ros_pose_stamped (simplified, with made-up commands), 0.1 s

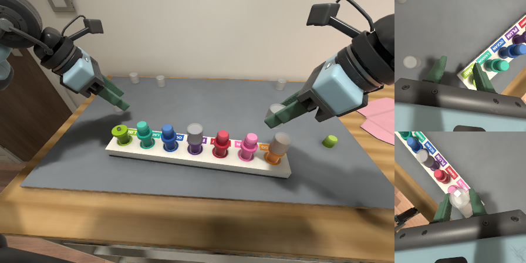R 481 -94 167, 23 45 -86, 88 -47 -1, 35. L 530 268 127, 32 -39 -87, -77 -63 0, 54. Base. Head 10 46. Camera 219 14 369, 68 12 -72, 17 -98 0
right_pose: {position: {x: 0.4808, y: -0.0941, z: 0.1666}, orientation: {x: -0.827, y: -0.497, z: -0.222, w: 0.141}}
right_gripper: {position: 0.0351}
left_pose: {position: {x: 0.5296, y: 0.2680, z: 0.1272}, orientation: {x: 0.873, y: -0.414, z: 0.234, w: 0.112}}
left_gripper: {position: 0.0545}
base: {forward: 0.0000, left: 0.0000, turn_left: 0.000}
head: {pan: 0.175, tilt: 0.803}

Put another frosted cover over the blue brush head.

right_pose: {position: {x: 0.4623, y: -0.0937, z: 0.1673}, orientation: {x: -0.816, y: -0.516, z: -0.217, w: 0.147}}
right_gripper: {position: 0.0325}
left_pose: {position: {x: 0.5621, y: 0.3022, z: 0.1159}, orientation: {x: 0.888, y: -0.379, z: 0.238, w: 0.103}}
base: {forward: 0.0001, left: 0.0001, turn_left: 0.000}
head: {pan: 0.175, tilt: 0.801}
